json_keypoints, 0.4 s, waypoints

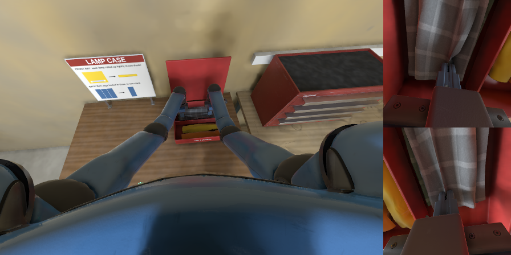R 608 -192 38, -5 1 -100, 100 0 -5, 2. L 607 10 39, -5 0 -100, -100 0 5, 2. Base. Head -6 63. Camera 94 -7 834, 45 -5 -89, -10 -99 0
{"right": {"points": [614.0, -192.5, 158.1, 596.6, -191.9, 38.8, 618.9, -191.8, 37.7]}, "left": {"points": [613.2, 10.6, 159.3, 596.1, 10.4, 40.1, 617.9, 10.4, 38.9]}, "base": [0.0, 0.0, 0.000], "head": [-0.102, 1.098]}

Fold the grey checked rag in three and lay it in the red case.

{"right": {"points": [607.7, -193.1, 158.5, 581.9, -192.2, 39.7, 621.2, -192.0, 37.7]}, "left": {"points": [606.9, 10.0, 159.2, 580.1, 10.8, 40.4, 621.6, 10.8, 38.3]}, "base": [0.0, -0.1, 0.000]}
